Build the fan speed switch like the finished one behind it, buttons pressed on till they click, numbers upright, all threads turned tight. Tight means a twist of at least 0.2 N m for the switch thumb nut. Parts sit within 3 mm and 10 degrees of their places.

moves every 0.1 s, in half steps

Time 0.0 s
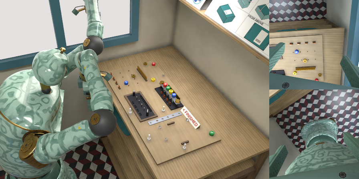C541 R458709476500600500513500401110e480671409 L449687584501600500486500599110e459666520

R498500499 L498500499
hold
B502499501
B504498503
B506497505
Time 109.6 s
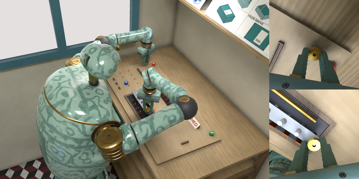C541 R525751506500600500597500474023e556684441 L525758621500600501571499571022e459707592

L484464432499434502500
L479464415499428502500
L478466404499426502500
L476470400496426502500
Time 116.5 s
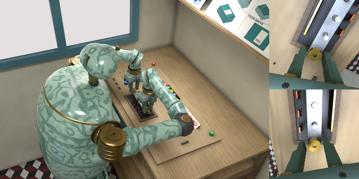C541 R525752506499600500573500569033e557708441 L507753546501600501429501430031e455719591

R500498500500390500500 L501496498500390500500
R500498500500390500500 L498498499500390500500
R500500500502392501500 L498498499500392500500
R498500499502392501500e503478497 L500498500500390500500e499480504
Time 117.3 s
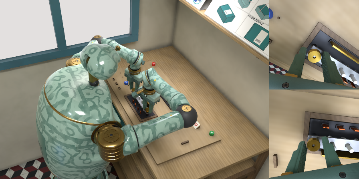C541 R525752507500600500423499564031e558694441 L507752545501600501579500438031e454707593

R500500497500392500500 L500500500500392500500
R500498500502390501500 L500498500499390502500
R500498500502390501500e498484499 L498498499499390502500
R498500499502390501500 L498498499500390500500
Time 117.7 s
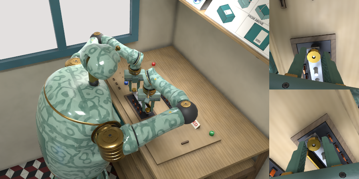C541 R525752506499600500401499485031e557689441 L507753545500600500598499519031e454702594

R498498499502392501500 L500498500502392501500
R500498500501388498500 L500500500502390501500
R500500500501392498500 L500500497500392500500
R498500499502392501500 L498498499500392500500
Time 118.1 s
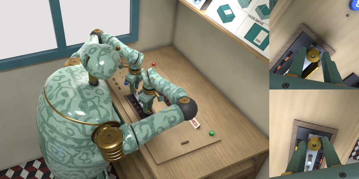C541 R525752506500600500445500416031e556684442 L507753545500600501552499585031e454697594

R498498499502390501500 L498498499500390500500
R498498499500392500500 L501498498500390500500
R498498499500392500500 L500498500500392500500
R500500500502388501500e498492499 L500500500500390500500
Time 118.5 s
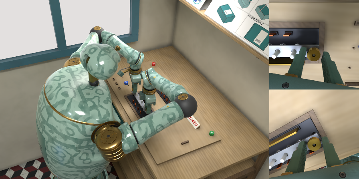C541 R525752506500600500527500404031e555681442 L508752545500600501470499595031e454693594

R500500500502390501500 L498500499500392500500
R500498500500390500500 L498498499500390500500
R498498499500398500500 L498498499500398500500
R498500499500438500500 L498498499500438500500
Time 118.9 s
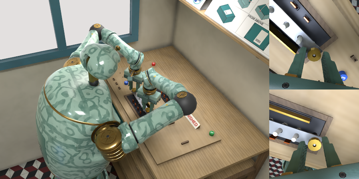C541 R525752506499600500589501454031e554678442 L507753545500600501410500543031e454688593

R500500500500482500469 L500498500500482500469
R500498500500512500500 L500500500500512500500
R498498499500536500500 L498500499500536500500
R498498499500570500500 L498500499498570499500
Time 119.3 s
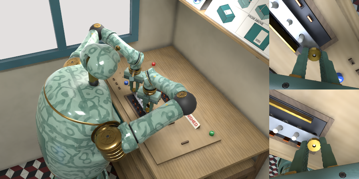C541 R525752506499600500587501450023e554678442 L507752545500600501412500547023e455688593

R498500499498600499500 L498500499498600499500
R500500500498612499500 L498500499500612500500
R498500499500616500500e507522498 L497502500500616500500
R498500499498614499500 L499502502500614500500
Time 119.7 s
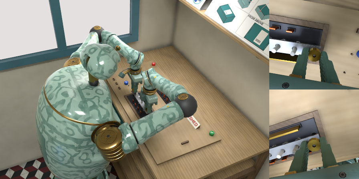C541 R525752506500600501523501403023e555682442 L508753545500600500475500597022e454693594

R498500499497614500500 L499502502500614500500
R498500499498616499500 L499502502501616498500
R498502499498614499500 L499502502501614498500
R497500500499616502500 L497502503500614500500
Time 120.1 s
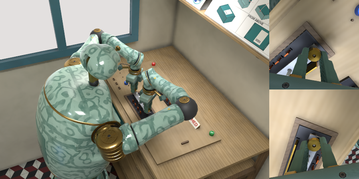C541 R525752506500600500440500420023e556685441 L508753545500600501558499581022e454697594

R497500500499616502500 L497502503500614500500
R497502500499614502500e504530501 L499502504501614498500
R499500502497614500500 L499502504501616498500
R499500502500616500500 L499502504501616498500
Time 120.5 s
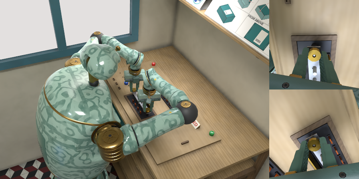C541 R525752506500600500400500496023e557690441 L507753545500600500600500506022e454702594

R499502502500616500500 L499502504501614498500
R497502500500614500500 L500502503501614498500e500532497
R497502500498616499500 L500502503500616500500
R499502502497614500500 L500502503498616499500
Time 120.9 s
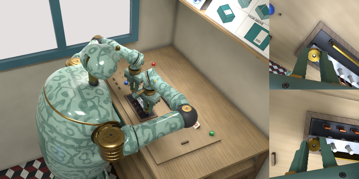C541 R525752506500600501434500575023e558695441 L507753545500600501568501427022e455708593

R499502502499614502500e502536501 L500502503500616497500
R499502502500616500500 L500502503500616497500
R499500502498614499500 L500502503498614499500
R499500502498614499500 L500502503500614500500
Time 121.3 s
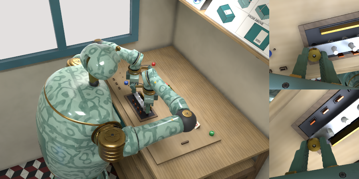C541 R525752506500600500517500599023e558702441 L507753545500600501486501401022e455713592

R497502500500614500500 L500504503500614500500
R497500500500616500500 L499504502498614499500
R499500502499616502500e493540502 L500504500498614499500
R499502502499616502500 L500504500500616500500
